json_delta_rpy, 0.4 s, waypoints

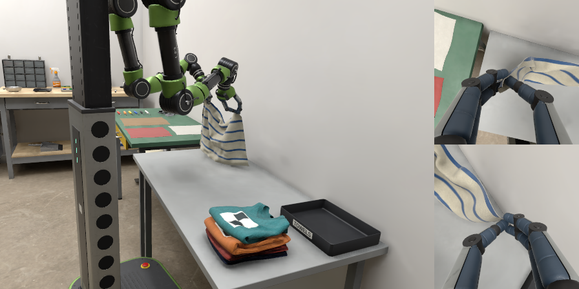R 558 -53 1107, 66 1 -75, 62 -57 53, 0, tips 0 -6 146, 12 3 148, -12 3 147. L 557 211 1110, 37 0 -93, 0 -100 0, 0, tips 0 5 143, 12 -5 145, -12 -6 145. Base. Camera -432 -1315 1372, 55 79 -27, 83 -56 5

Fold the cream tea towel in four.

{"right": {"position": {"x": -9.4, "y": -83.1, "z": 37.1}, "rotation": {"roll": -2.2, "pitch": -9.1, "yaw": 1.9}, "thumb": {"thumb_x": 0.0, "thumb_y": 15.3, "thumb_z": -7.2}, "index": {"index_x": 0.0, "index_y": -13.5, "index_z": -6.3}, "middle": {"middle_x": 0.0, "middle_y": -11.6, "middle_z": -5.3}}, "left": {"position": {"x": -7.9, "y": -13.4, "z": 35.8}, "rotation": {"roll": 0.0, "pitch": -7.3, "yaw": 0.0}, "thumb": {"thumb_x": 0.0, "thumb_y": -6.8, "thumb_z": -3.0}, "index": {"index_x": 0.0, "index_y": 7.3, "index_z": -3.2}, "middle": {"middle_x": 0.0, "middle_y": 5.8, "middle_z": -2.4}}, "base": {"forward": 0.0, "left": -0.1, "turn_left": 0.0}}
